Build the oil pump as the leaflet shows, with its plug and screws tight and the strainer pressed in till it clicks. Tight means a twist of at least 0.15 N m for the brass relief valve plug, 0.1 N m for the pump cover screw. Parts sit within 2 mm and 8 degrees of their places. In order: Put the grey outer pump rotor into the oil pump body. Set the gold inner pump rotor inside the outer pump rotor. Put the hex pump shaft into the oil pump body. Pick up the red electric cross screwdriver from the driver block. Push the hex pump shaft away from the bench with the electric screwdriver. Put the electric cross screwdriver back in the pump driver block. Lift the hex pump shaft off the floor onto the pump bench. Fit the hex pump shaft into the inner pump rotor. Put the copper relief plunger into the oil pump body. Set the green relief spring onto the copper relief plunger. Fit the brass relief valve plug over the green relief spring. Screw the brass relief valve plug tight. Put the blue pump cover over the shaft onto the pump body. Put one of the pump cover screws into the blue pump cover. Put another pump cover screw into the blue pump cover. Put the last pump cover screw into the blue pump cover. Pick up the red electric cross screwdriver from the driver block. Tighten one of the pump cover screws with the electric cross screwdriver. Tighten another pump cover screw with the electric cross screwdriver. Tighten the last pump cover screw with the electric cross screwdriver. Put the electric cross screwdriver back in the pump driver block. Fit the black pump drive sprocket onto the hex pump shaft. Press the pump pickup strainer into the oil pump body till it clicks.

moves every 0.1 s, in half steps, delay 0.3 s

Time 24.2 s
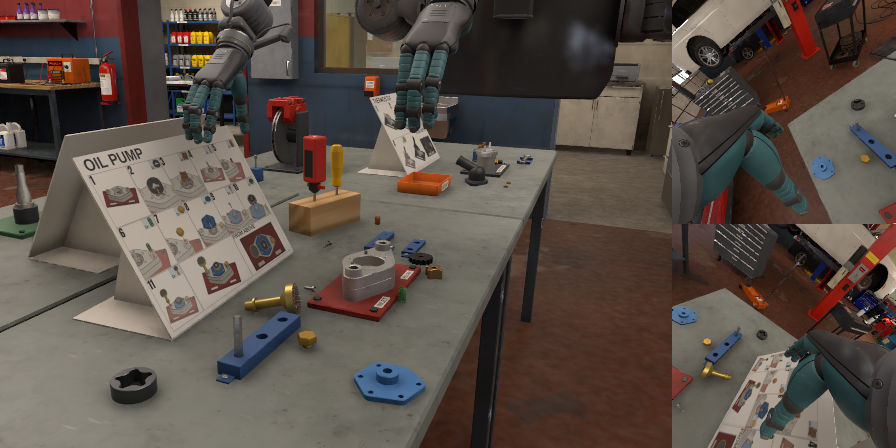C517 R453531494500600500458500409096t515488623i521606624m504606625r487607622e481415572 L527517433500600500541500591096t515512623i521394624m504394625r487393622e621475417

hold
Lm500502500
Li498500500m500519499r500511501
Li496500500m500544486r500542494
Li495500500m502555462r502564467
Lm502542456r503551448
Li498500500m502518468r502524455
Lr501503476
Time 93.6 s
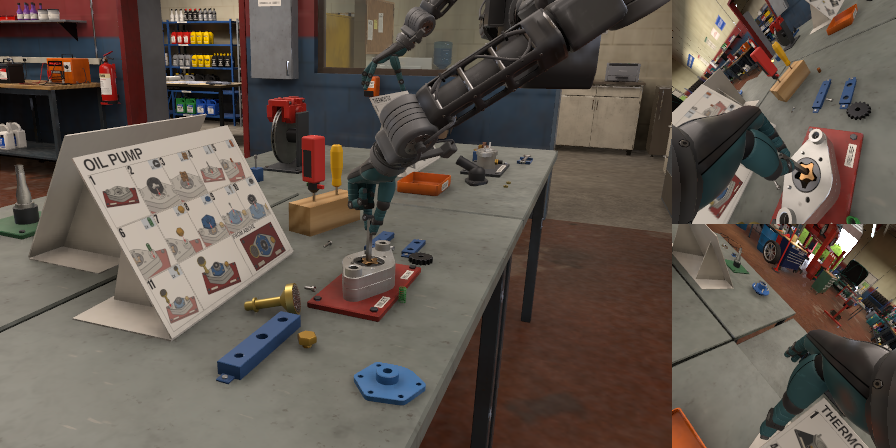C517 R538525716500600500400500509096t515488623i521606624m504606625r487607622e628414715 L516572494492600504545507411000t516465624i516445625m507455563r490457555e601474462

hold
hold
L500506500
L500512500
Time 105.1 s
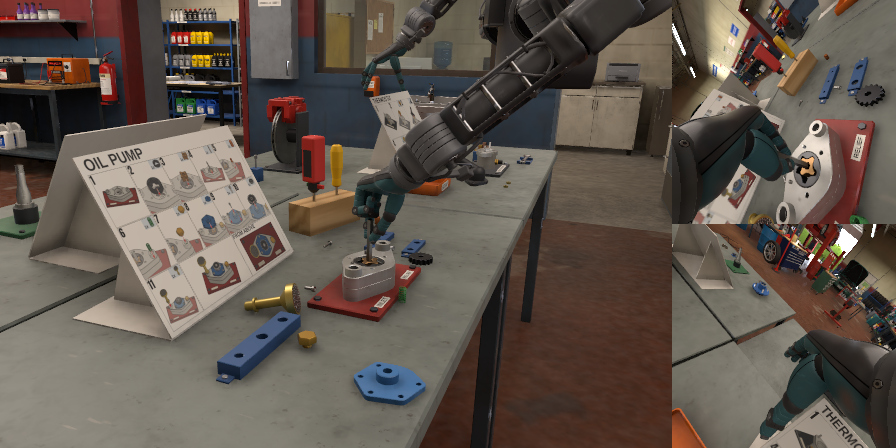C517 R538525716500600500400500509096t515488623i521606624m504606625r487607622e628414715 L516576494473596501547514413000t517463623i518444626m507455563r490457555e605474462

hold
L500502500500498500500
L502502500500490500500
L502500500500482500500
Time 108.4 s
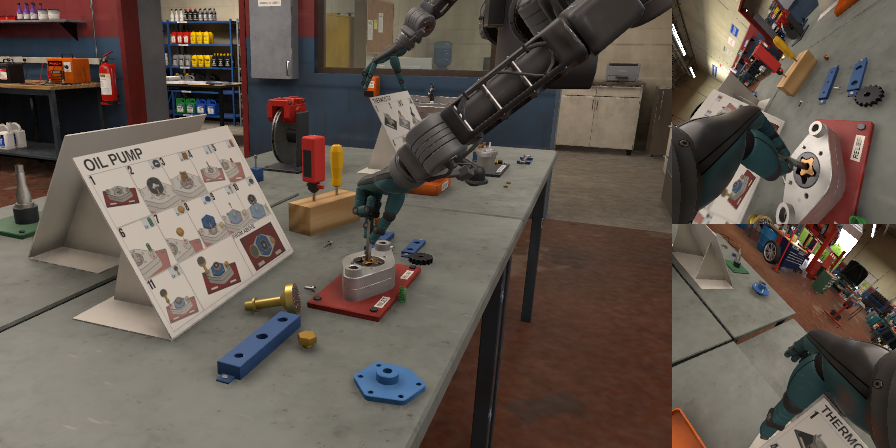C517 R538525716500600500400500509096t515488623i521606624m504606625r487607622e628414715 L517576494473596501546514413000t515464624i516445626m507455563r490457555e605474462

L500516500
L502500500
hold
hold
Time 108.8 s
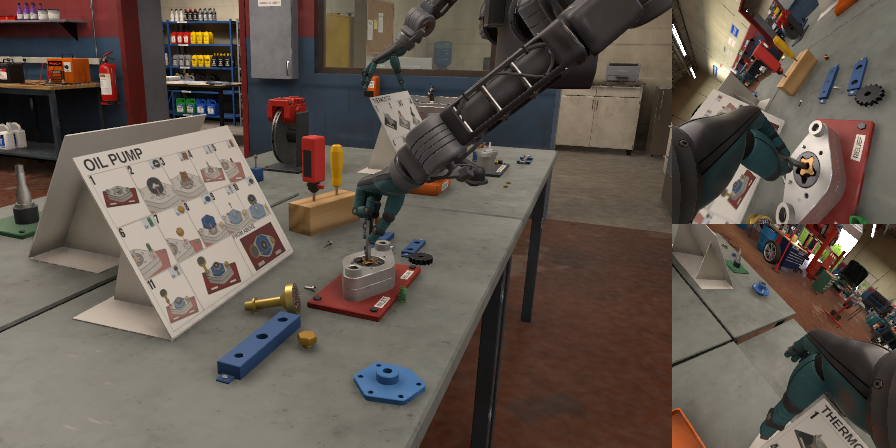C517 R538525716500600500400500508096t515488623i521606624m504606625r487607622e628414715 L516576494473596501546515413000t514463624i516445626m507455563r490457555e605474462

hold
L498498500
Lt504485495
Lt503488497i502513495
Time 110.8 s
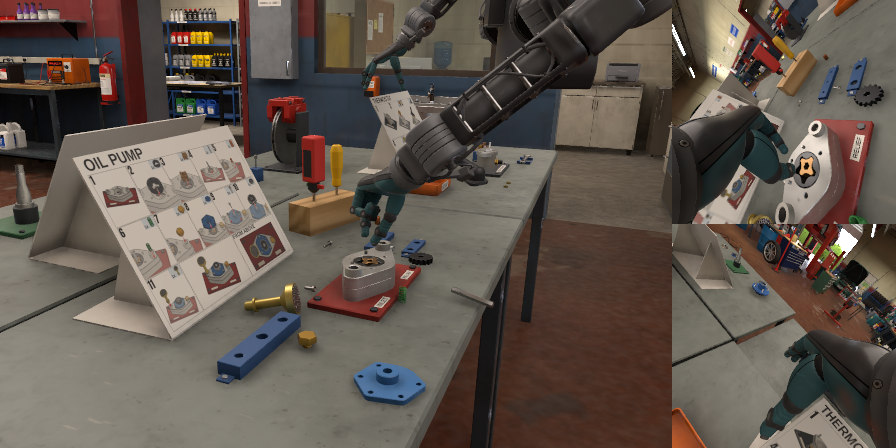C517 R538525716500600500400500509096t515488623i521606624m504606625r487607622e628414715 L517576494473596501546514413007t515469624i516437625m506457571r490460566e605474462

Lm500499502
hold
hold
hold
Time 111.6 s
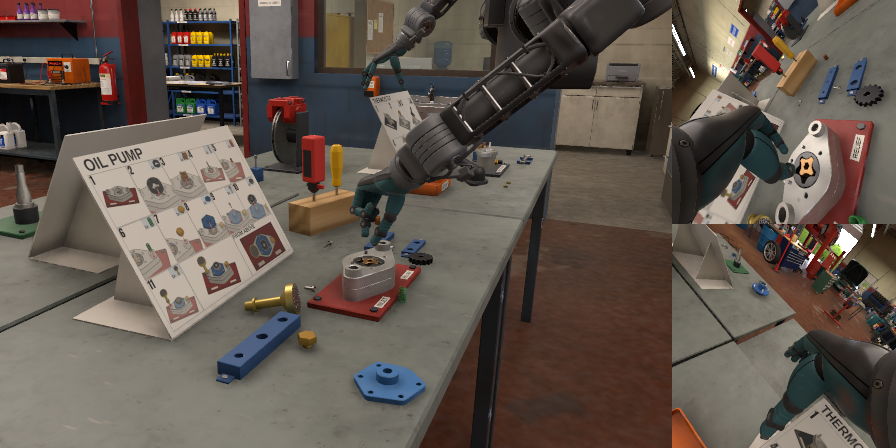C517 R538525716500600500400500509096t515488623i521606624m504606625r487607622e628414715 L517576494473596501546514413007t515469624i516437625m506456575r490460566e605474462

hold
hold
hold
hold
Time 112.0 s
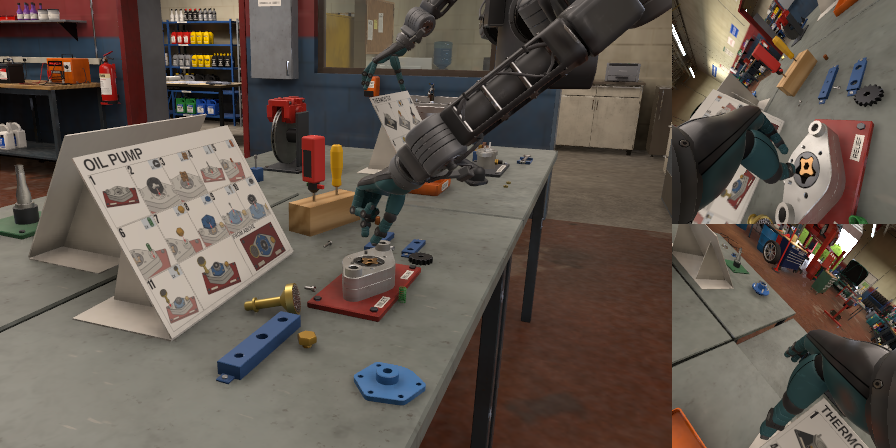C517 R538525716500600500400500509096t515488623i521606624m504606625r487607622e628414715 L517576494473596501546514413007t515469624i516437625m506456575r490460566e605474462

hold
hold
hold
hold
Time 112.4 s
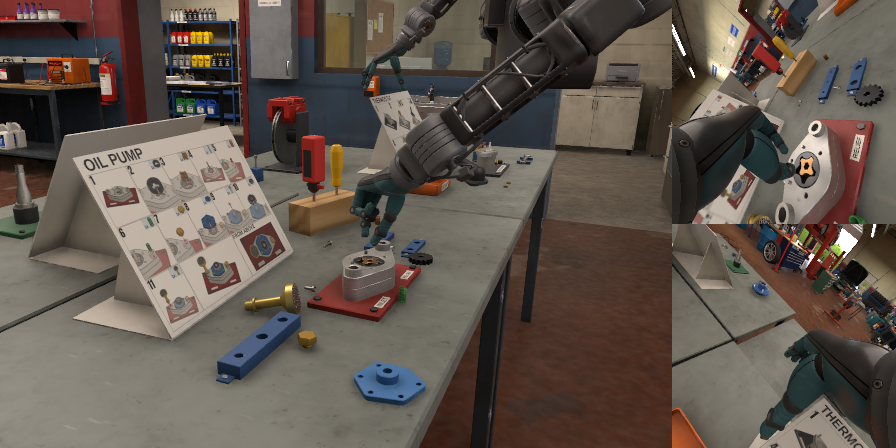C517 R538525716500600500400500509096t515488623i521606624m504606625r487607622e628414715 L517576494473596501546514413007t515469624i516437625m506456575r490460566e605474462

hold
Lt500502500i500497501m500500501
Lt500513502i500484503m499501513r500501508
Lt500528502i500471502m498486536r499498529
Lt500535499i502467498m496455547r498470552
Lt500531497i502474496m498440535r498442547
Li505485496m500451514r499442525
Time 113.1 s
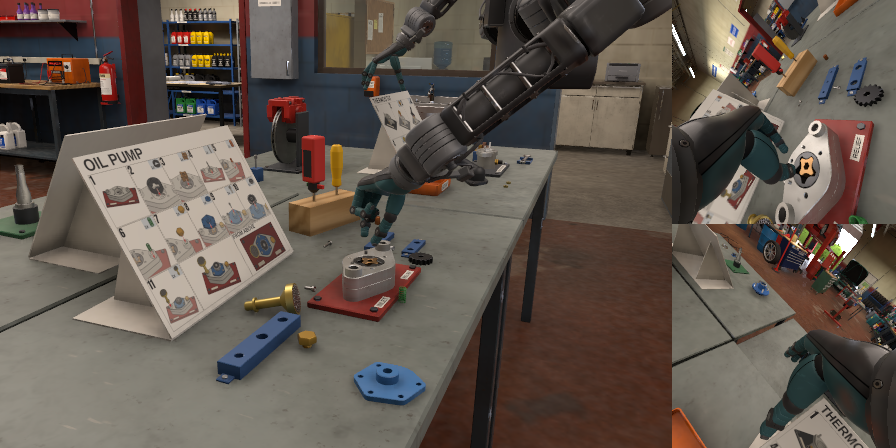C517 R538525716500600500400500509096t515488623i521606624m504606625r487607622e628414715 L517576494473596501546514413013t515473625i516432627m506457578r490460567e605474462

Lm501478501r499460504
Lm501492499r500482498
hold
Lm500498500r500497499
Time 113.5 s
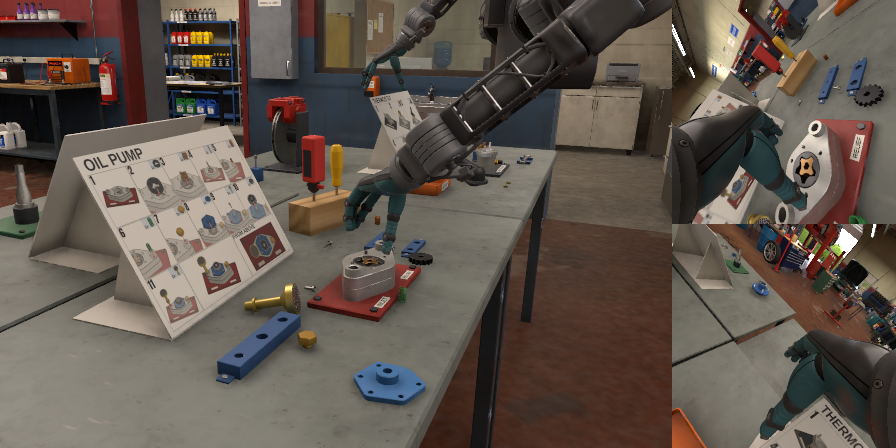C517 R538525716500600500400500509096t515488623i521606624m504606625r487607622e628414715 L517576494473596501546514413090t515508624i517398625m503408626r488421623e605474462

hold
L500492500
L500470502500498500500
L496446514500498498500
L488430536500494496500
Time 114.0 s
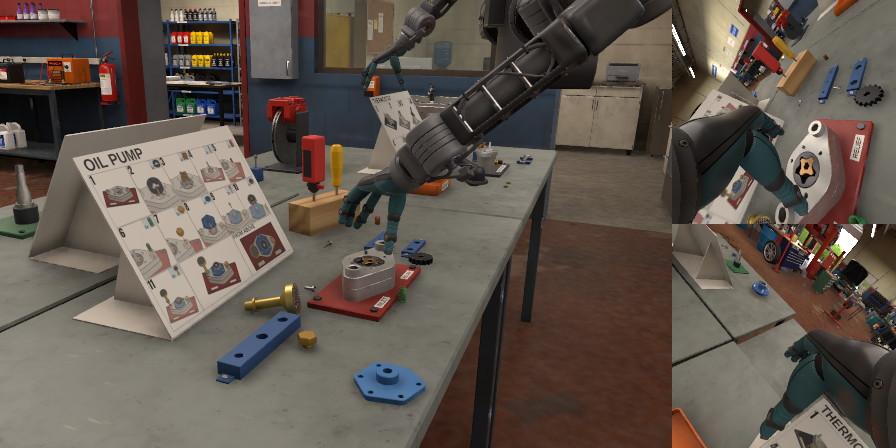C517 R538525716500600500400500509096t515488623i521606624m504606625r487607622e628414715 L517576494473596501546514413096t515512623i521399626m504394625r488393621e605474462

L480422560500492494500t500486501i500507500m500510500r500510500
L474418574500490492500t500484501i500509500m500512500r500512500
L472418582500490490500t500485501i500509500m500512500r500512500
L470426588502490490500t500489500i501508499m500512500r500512500
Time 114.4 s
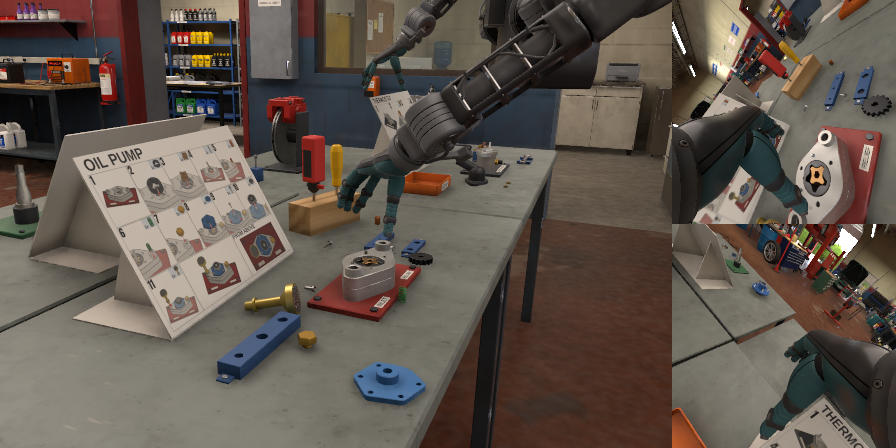C517 R539525716500600500400500508096t515488623i521606624m504606625r487607622e628414715 L516567497474597501548514413096t515512623i521399626m504394625r488393621e608469463

L470436594502490492500i501508499m500511500r500511500
L468448602502490492500t500494500i500501500m500501500r500505500
L466460608502490490500t500499500i500502500m500502500r500502500
L464472612502488490500t500496500i500504500m500501500r500501500
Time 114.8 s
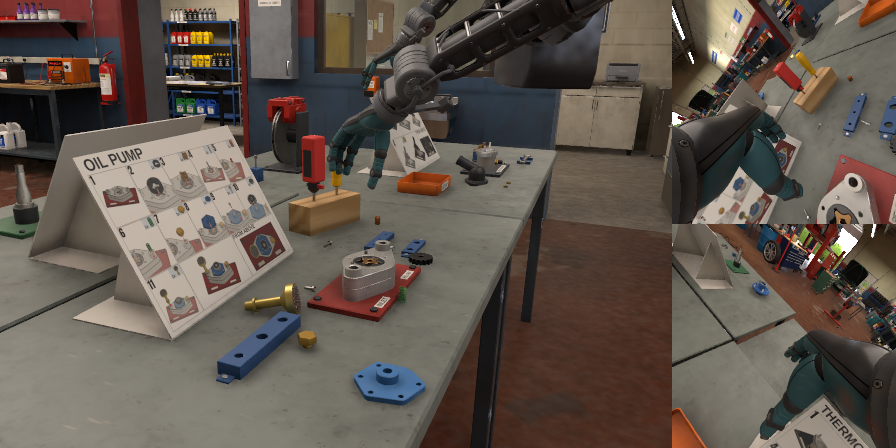C517 R538525716500600500400500509096t515488623i521606624m504606625r487607622e628414715 L511551512480598499555510417071t515495624i521409626m504408625r488408621e605463464

L462480612502488492500t500490500i500509500m500505500
L460484614502488492500t500499500i500501500m500501500
L460484614502488492500t500504500m500501500
L460482616502488492500
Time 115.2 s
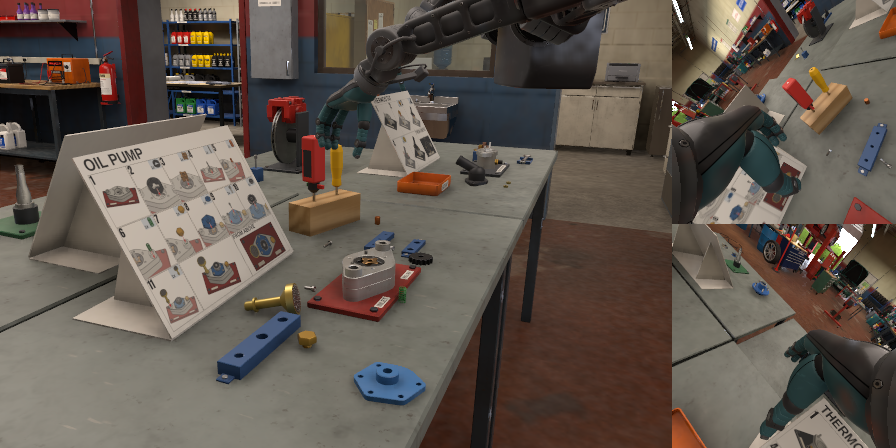C517 R538525716500600500400500509096t515488623i521606624m504606625r487607622e628414715 L505543533487599498560507421061t515490624i521414625m504413625r488414621e594473463

L462482616502488492500e394598580
L464484616502490492500
L464484612502490494500
L468488602502492494500
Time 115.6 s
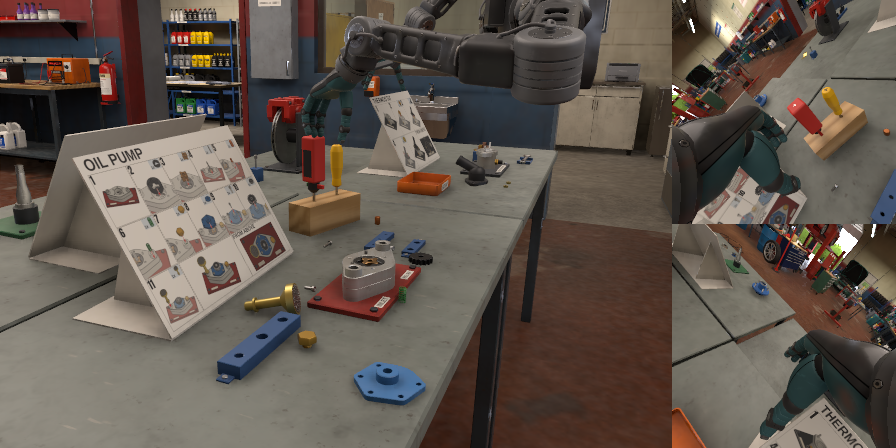C517 R538525716500600500400500509096t515488623i521606624m504606625r487607622e628414715 L497539556493600499567504426059t515489625i521416625m504415625r488415621e576505472

L476494580502492494500
L486506548
L494514520
L498512504
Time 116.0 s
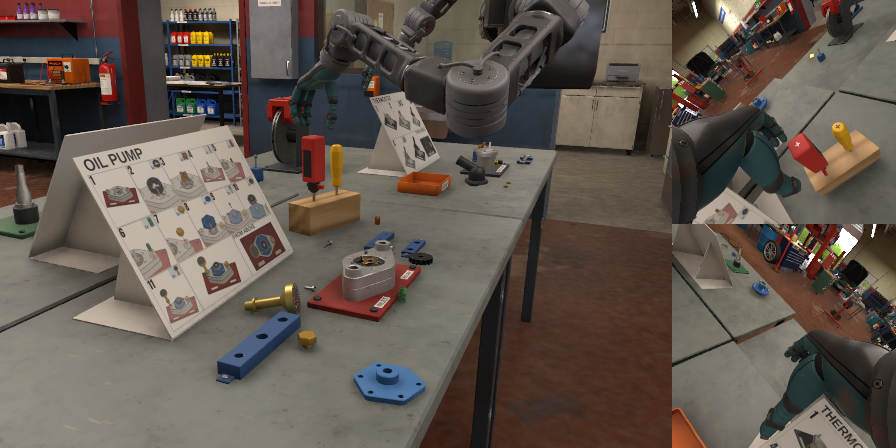C517 R538525716500600500400500509096t515488623i521606624m504606625r487607622e627414715 L490536578498600500572501431060t515490624i521416625m504416625r488415621e556517490

hold
hold
hold
L502526500500496500500
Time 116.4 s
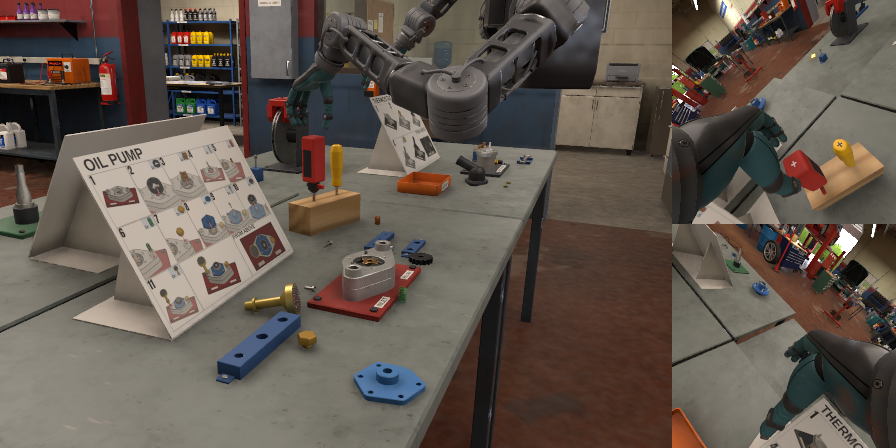C517 R539525716500600500400500509096t515488623i521606624m504606625r487607622e627414715 L488538585500600500574500433060t515491624i521416625m504416625r488415621e552519496

L500554502500494500500
L502570502
L500564500500498500500
L500540498
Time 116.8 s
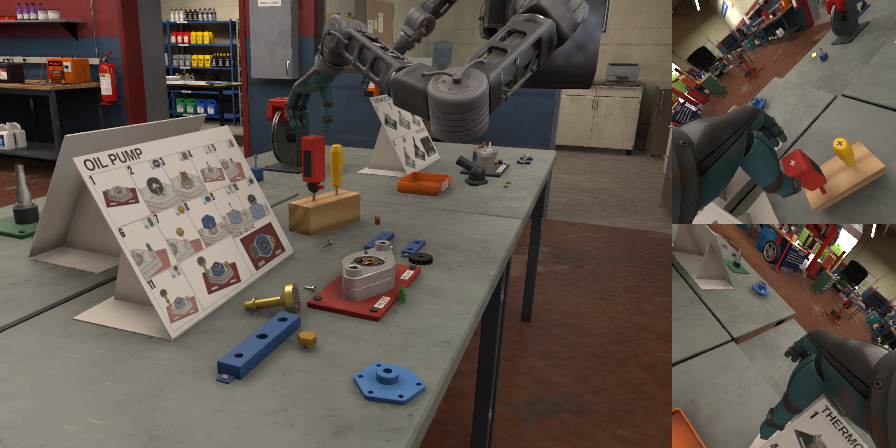C517 R538525716500600500400500509096t515488623i521606624m504606625r487607622e627414715 L488541585500600500575500434060t515491624i521416625m504416625r488415621e552520496

L500518500
hold
Lt500495500i500505500m500505500r500505500
hold
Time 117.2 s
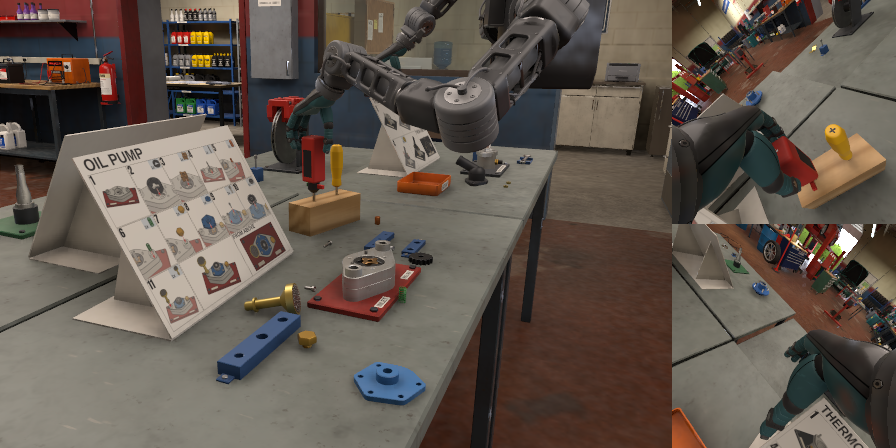C517 R539525716500600500400500509096t515488623i521606624m504606625r487607622e627414715 L488552585500600500576500435060t515491624i521416625m504416625r488415621e556524496

Lt500495500i500505500m500505500r500505500
Lt500496500i500505500m500505500r500505500
Lt500496500i500505500m500505500r500505500
Lt500496500i500505500m500505500r500505500
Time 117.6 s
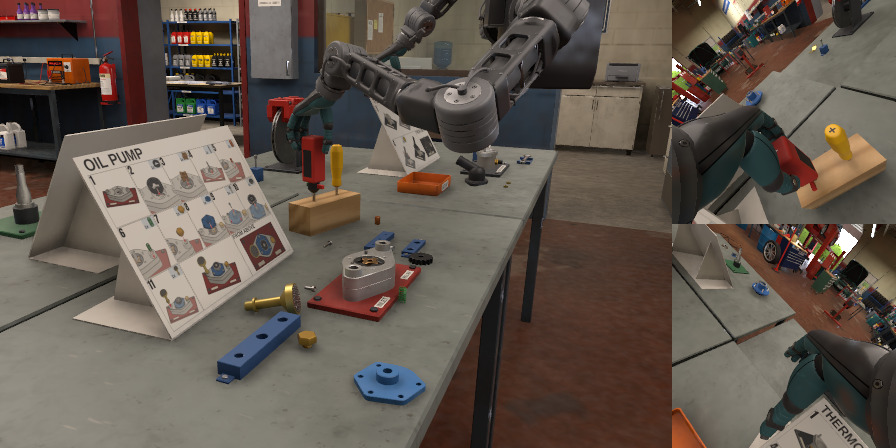C517 R539525716500600500400500509096t515488623i521606624m504606625r487607622e627414715 L488552585500600500576500435052t515487624i521420625m504420625r488419621e556524496

Lt500496500i500505500m500505500r500505500
Lt500496500i500505500m500505500r500505500
Lt500501500i500505500m500505500r500505500
Lt500492499m500502499r500505500
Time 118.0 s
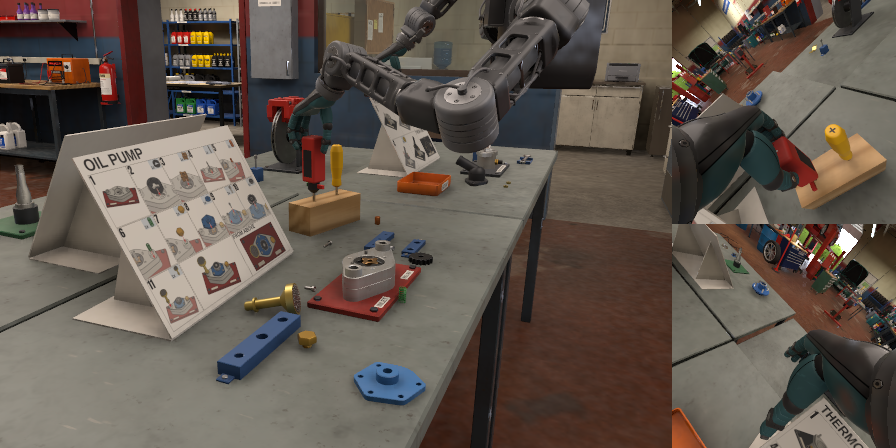C517 R538525716500600500400500509096t515488623i521606624m504606625r487607622e627414715 L488552585500600500576500435042t515482625i521426625m504426625r488425622e556524496

Lt502476494i499511497m500505498
Lt504461487i499518494m500509496
Lt504459485i499522493m500511496
Li500524493m500514496r500506498
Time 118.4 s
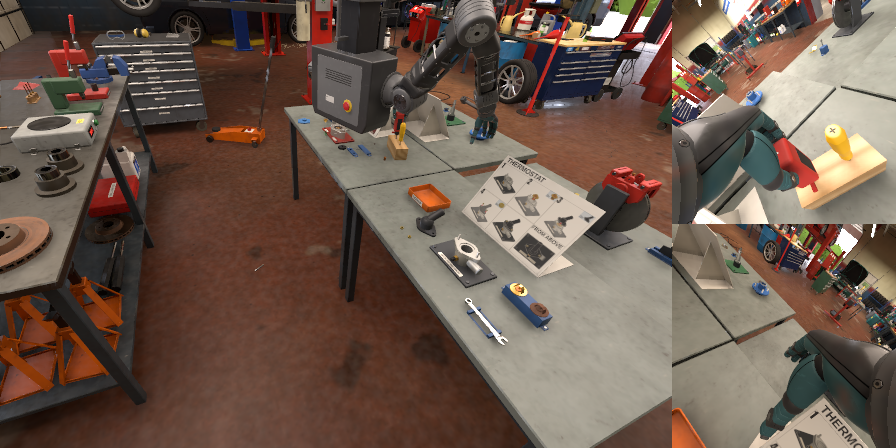C539 R652630573500600500575500566096t515488623i521606624m504606625r487607622e589519509 L592656700500600500400500490038t515482625i521429626m504428625r488431622e480629713

Li500525492
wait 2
R501480499 L500488500
R501458499 L500474500
R500444500e463542430 L500456500
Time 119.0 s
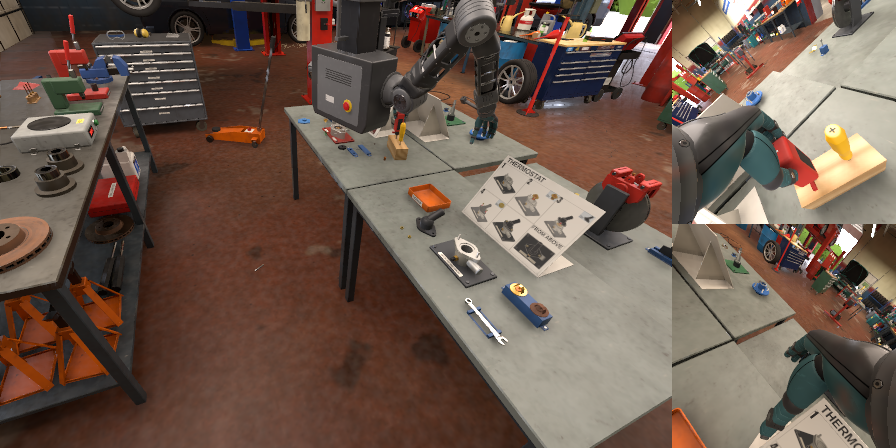C539 R652630573500600500575500566096t515488623i521606624m504606625r487607622e589519509 L592657700500600500400500490036t516479624i521428625m504428625r487433621e480629713

R499444501e469552427 L501442501
R499442501e473552437 L501432501
R499440501e479552446 L501428501
R500440500e485550453 L500424500
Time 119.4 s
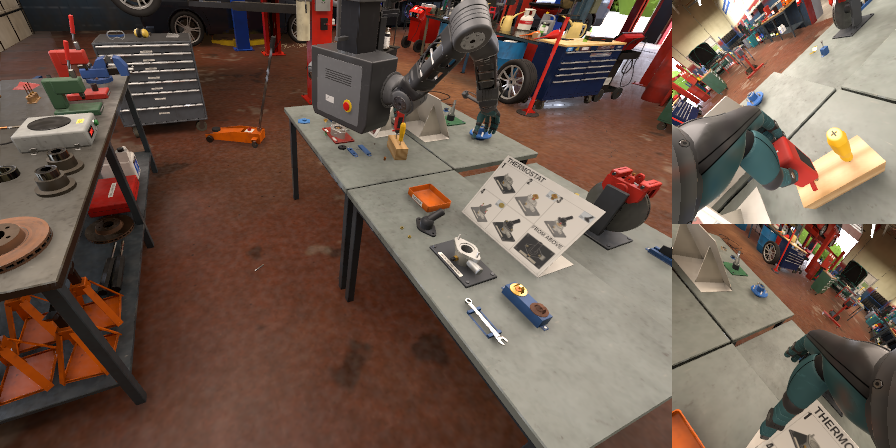C539 R652623573500600500575500566096t515488623i521606624m504606625r487607622e584523502 L592653700500600500400500490036t516479624i521429625m504428625r487434621e481627714

R500440500e492548460 L497416500
R500440500e498544466 L473428512t502460484r501503500
R500440500e503542472 L440452527
R500442500e509542475 L411480540
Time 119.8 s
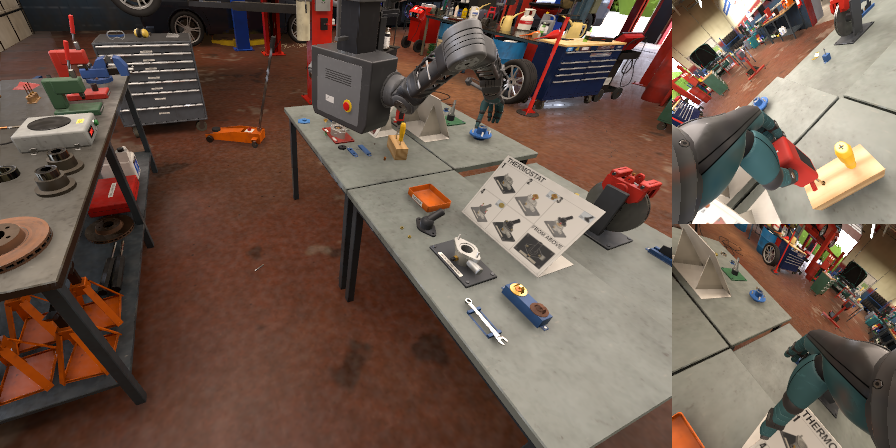C539 R652611573500600500575500566096t515488623i521606624m504606625r487607622e580534490 L592639700500600500400500490036t516479624i521429625m504428625r487434621e485623716

R499442501e509532483 L400490543t502461485m501514495r500505499
R500440500e504514493 L397492546
R500440500 L396492547
R500442500 L397494546
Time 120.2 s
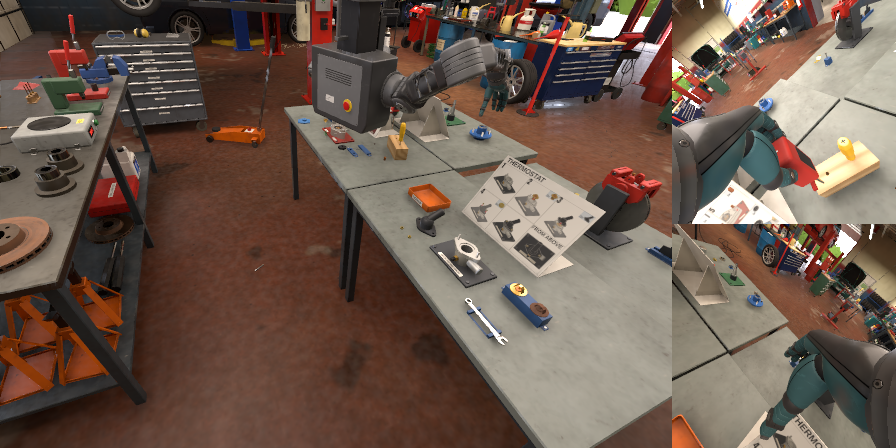C539 R652599573500600500575500566096t515488623i521606624m504606625r487607622e580542484 L582629704500600500400500490035t515479624i522428625m504428626r488433622e476618719

R501444501 L399496544r501501500
R501444501 L409494540
R500446500 L420494535
R499446501 L434494530e436340453
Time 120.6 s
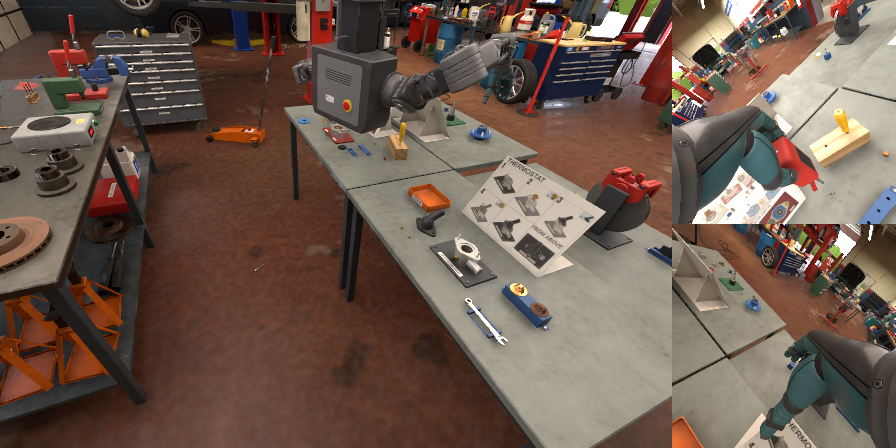C539 R652587573500600500575500566096t515488623i521606624m504606625r487607622e580544483 L561627714500600500400500490036t515479624i522429625m505428626r487436621e451607717

R500442500e505488509 L446494524e459384457
R501450501e503488509 L464494518e475438468
L483498508e490470484
R500494500
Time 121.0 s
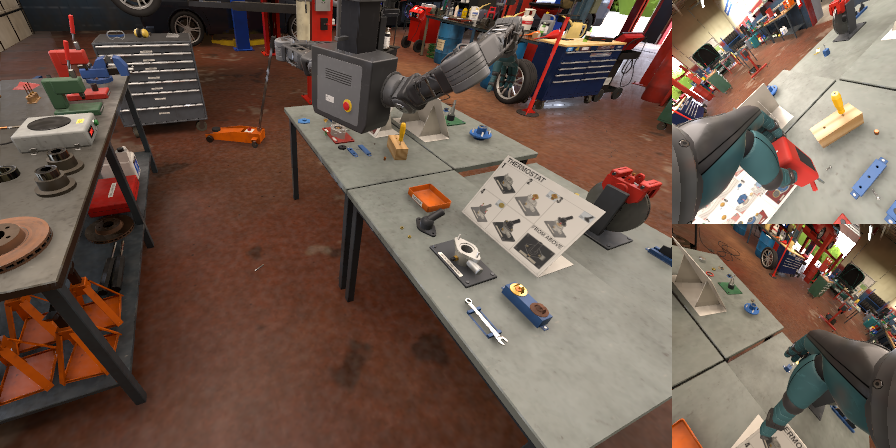C539 R652576573500600500575500566096t515488623i521606624m504606625r487607622e582544484 L544627721500600500400500491036t515479624i522429625m505428626r488435622e431576709

hold
Lt504461485
hold
B501500503
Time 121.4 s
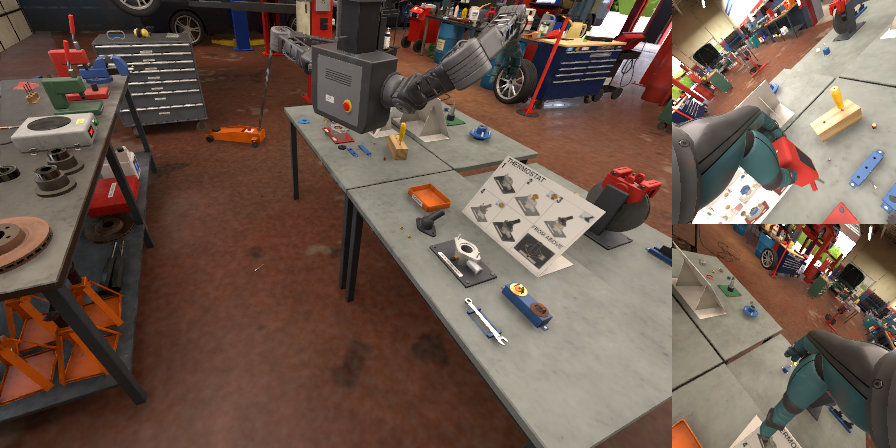C539 R652570573499600500575500566096t515488623i521606624m504606625r487607622e582542485 L540627723500600500400500490036t515479624i522429625m505428626r488435622e428568704

B501502508
B501504514
B502505521
B503506528
B503508534
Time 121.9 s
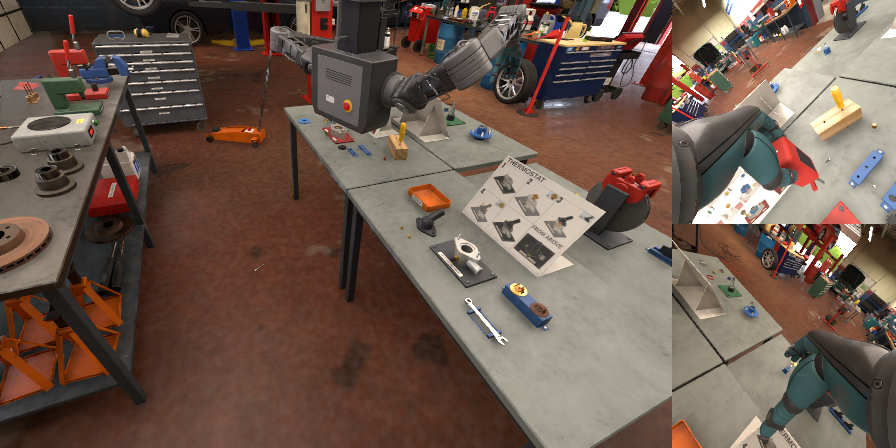C539 R652570574500600500575500566096t515488623i521606624m504606625r487607622e583542486 L539627723500600500401500489036t515479624i522429625m505428626r488435622e427568704

B504510540
B505512546
B507513551
B508515557
